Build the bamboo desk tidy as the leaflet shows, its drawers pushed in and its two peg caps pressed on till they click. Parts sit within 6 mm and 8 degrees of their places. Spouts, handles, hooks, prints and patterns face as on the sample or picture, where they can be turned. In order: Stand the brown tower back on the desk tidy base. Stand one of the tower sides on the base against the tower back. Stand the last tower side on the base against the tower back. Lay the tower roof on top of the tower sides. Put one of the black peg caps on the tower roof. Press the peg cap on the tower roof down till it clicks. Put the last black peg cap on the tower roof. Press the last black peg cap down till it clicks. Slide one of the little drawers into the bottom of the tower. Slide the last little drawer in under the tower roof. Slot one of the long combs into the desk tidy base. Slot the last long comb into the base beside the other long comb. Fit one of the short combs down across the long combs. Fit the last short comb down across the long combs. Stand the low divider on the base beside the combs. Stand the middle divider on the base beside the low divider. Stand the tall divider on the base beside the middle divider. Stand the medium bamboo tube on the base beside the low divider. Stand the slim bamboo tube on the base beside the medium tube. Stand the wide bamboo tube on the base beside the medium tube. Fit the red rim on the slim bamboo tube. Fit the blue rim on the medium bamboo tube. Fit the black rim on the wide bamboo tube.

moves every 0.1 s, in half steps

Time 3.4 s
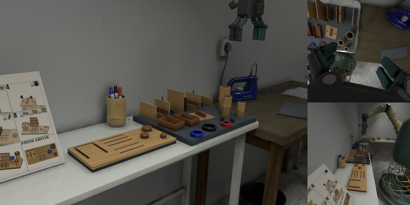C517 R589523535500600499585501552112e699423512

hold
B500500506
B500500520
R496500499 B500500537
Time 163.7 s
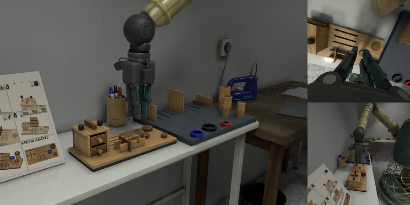C517 R492569464499600500577501563017e580442504

R553488585e565486555
R556488587e569490552
R556486587e570492550
R554486587e570492550
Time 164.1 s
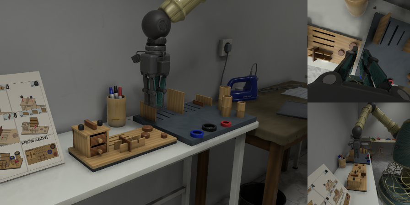C517 R504566482499600500577501563017e595440516

R553488585e570494548
R553488585502498498500e571498544
R554488587e573500541
R554486587e575500539
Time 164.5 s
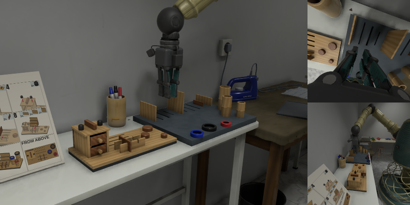C517 R516563501500600500577500564017e611439526

R554486587500500500500e577502539
R553488585e576506537
R554492587e572508534
R553498585e570512532
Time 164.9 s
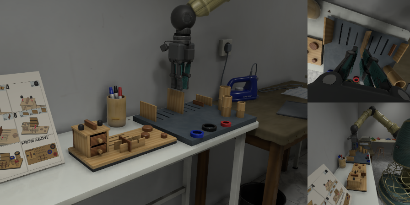C517 R528561520499600500577501564017e628441535

R553510585e563518531
R553520585e559524529
R551530583e553528528
R548538578e545530528
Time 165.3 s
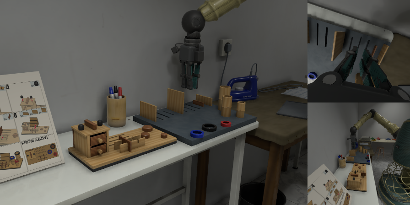C517 R539566538500600500577501564017e641446542

R545540570502498500500e538530525
R538536561e532526521
R527526542
R516516524
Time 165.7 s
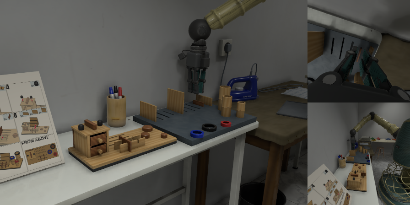C517 R547574550500600500576500565017e648452546

R507508509
hold
hold
R498498500
hold
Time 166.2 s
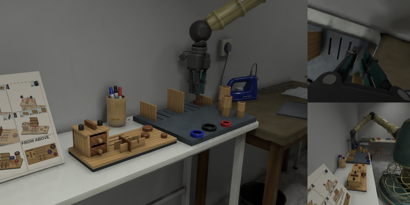C517 R547574551500600500576500565017e649452547

hold
R500500498
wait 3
R500512498498500498500
R498526498
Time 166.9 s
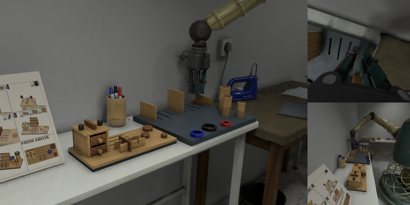C517 R547575550500600500576500565017e648452547

R498540498e481522509
R498544498500500498500e481522509
R500538498
R500524500
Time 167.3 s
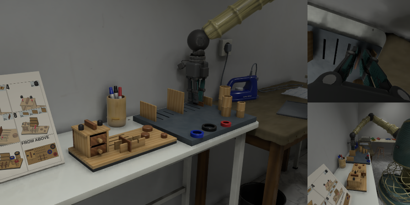C517 R547584550502600499576499565017e644457548

R500510500
hold
hold
hold
R500500500500500500483
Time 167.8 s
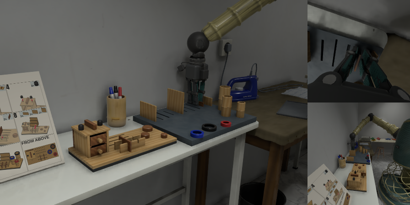C517 R547585550501600499576500565017e644457549

hold
hold
hold
hold
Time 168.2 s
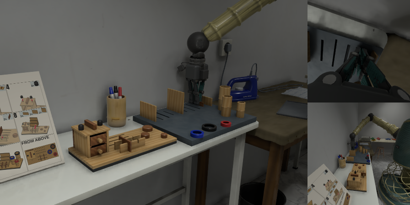C517 R547585551501600499576500565003e644457549

hold
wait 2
R500486498
R500472498
R497458492e513484494
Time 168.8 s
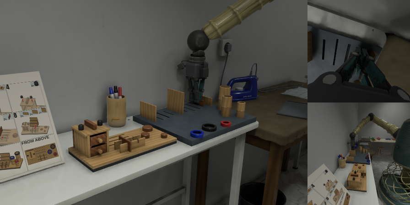C517 R547583550501600499576499565003e644456548

R489450481e511480490
R476444461e493470481
R465442441e476464475
R457444428e467462473
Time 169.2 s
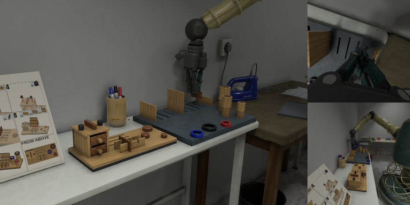C517 R543573545501600499576500565003e643450544

R454448422500502500500e461464470
R453456420e457466468
R451460418e453470469
R449472415e447476470
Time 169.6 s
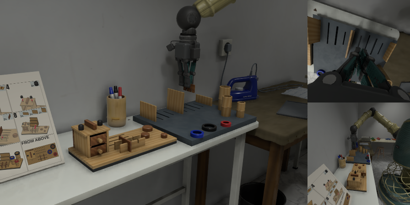C517 R532561526501600500577499564003e634442537

R449484415e440480467
R448496413e434484466
R448504411e430490466
R446510411500500502500e428494464
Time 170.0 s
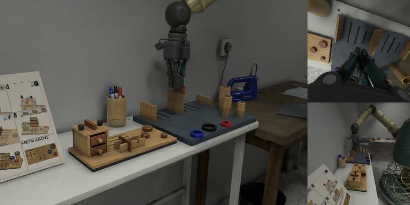C517 R520559507501600500577499564003e619438529

R446514413e425498461
R448514413e427500459
R448514413e427502457
R448514413e426504455
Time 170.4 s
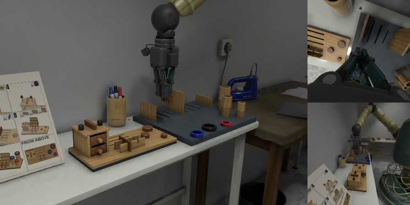C517 R509562488501600500577499564003e603438520

R448514413e428506452
R446512413e430508450
R446512413e431510448
R448514411e433512447
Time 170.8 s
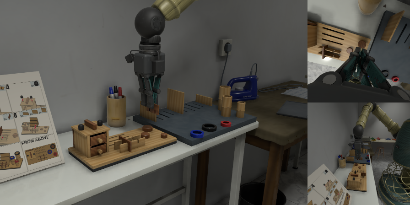C517 R497565469501600500577499564003e587439509

R451518414e435514445
R454524424500502502500e440518451
R462530437
R478530461
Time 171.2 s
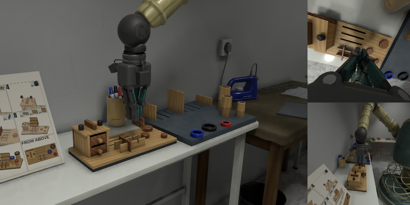C517 R487570452501600501577499563003e574443498

R491526483
R497514496
hold
hold
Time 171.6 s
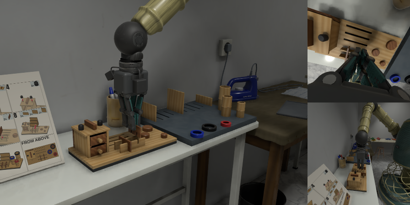C517 R486574450500600500577500563003e571445496

hold
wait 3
R502504500498498500500
R502508500
R500512500
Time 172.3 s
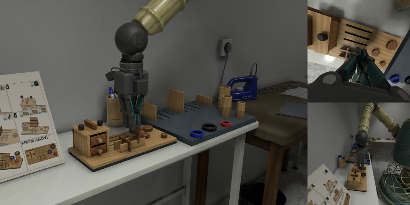C517 R486575450500600499577500564003e571445496

R500510500
R500506498
R497502496
R495502497
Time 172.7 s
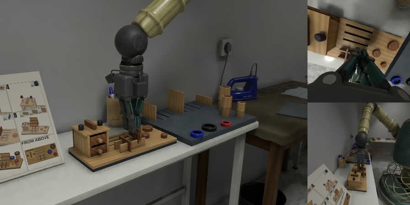C517 R486576450500600499577500564003e570446496

R495504497
R500506500
R502510500
R502512500e497510509
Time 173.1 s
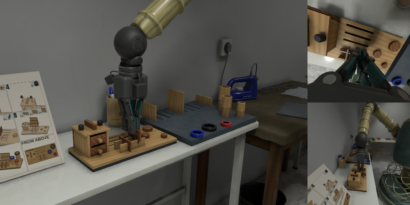C517 R486577450500600499577500564003e570447496

R502510500e497510507
R502508500e498506502
R502508500e498504498
R500506500e498502498
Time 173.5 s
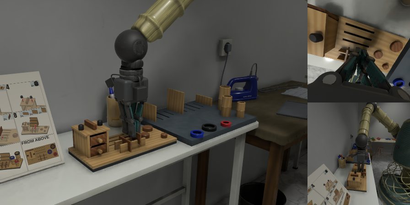C517 R486579449500600499577500564003e569448497

Re498500498
R500504500500500500500
hold
hold
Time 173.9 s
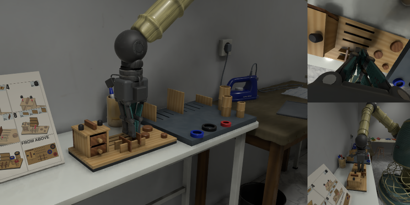C517 R486579449500600499577501564003e569448497

R500502500
hold
R502502498
R503502495
R505502495
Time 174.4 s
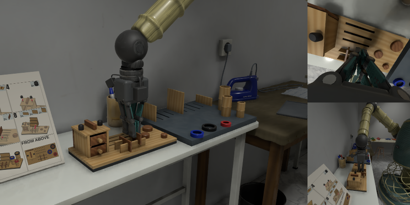C517 R486579449500600499577501564003e569448497

R505502495
R503502495
R504502497
R502506498
